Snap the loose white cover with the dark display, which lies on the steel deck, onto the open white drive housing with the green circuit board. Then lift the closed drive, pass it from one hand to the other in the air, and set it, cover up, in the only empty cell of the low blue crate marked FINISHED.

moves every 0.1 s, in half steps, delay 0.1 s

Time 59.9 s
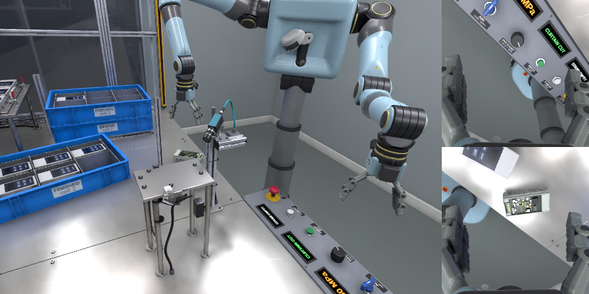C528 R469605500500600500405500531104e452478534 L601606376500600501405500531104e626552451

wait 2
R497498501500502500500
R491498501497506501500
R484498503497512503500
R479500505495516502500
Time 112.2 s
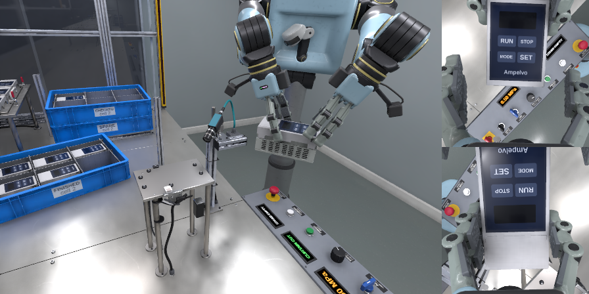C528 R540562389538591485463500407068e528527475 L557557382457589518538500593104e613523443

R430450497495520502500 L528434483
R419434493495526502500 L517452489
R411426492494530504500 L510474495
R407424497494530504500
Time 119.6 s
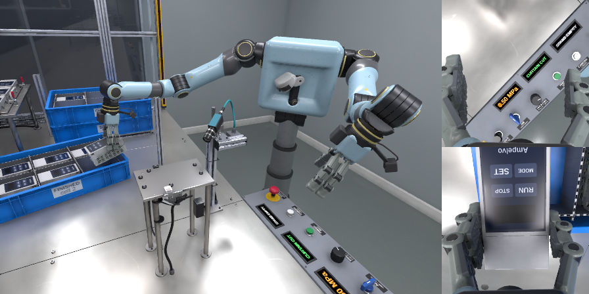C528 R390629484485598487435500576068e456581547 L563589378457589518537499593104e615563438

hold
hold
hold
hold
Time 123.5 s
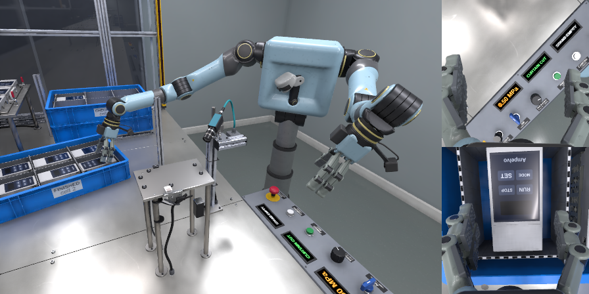C528 R378647488469591473435500576084e458585553 L563588378457589518537499593104e615563438

R527416512
R522436508
R517460506
R510482502
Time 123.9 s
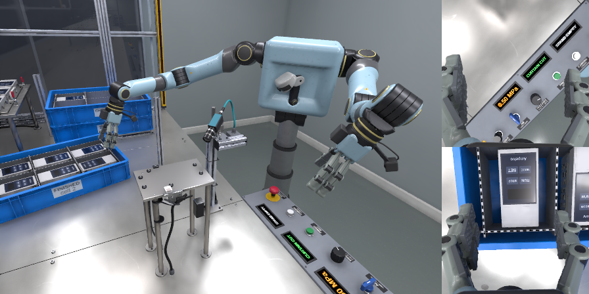C528 R384630490469591473435500576084e454576565 L563588379457589518537499593104e615563438

hold
hold
hold
hold
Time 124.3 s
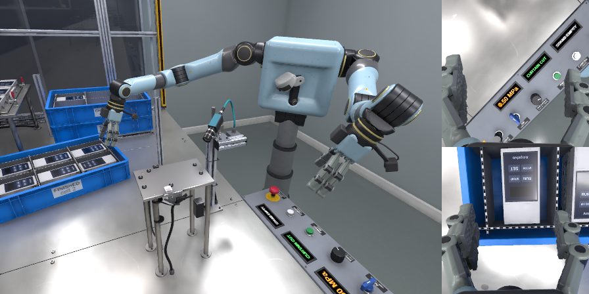C528 R384628490469591473435501576084e453573567 L563588378457589518537500593104e615563438

hold
hold
hold
hold
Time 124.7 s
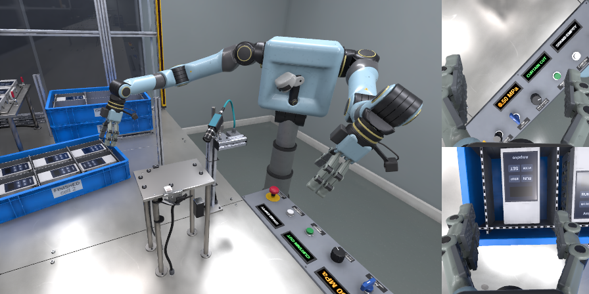C528 R384628490469591473435501576084e453573567 L563588378457589518537500593104e615563438

hold
hold
hold
hold
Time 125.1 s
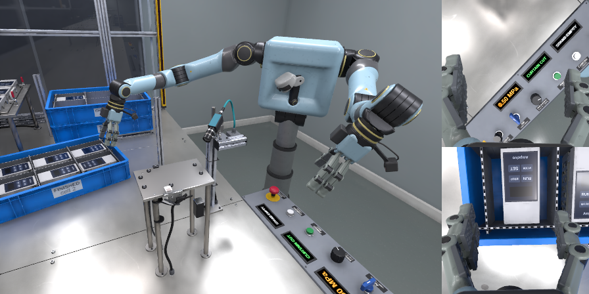C528 R384628490469591473435501576084e453573567 L563588378457589518537500593104e615563438

done
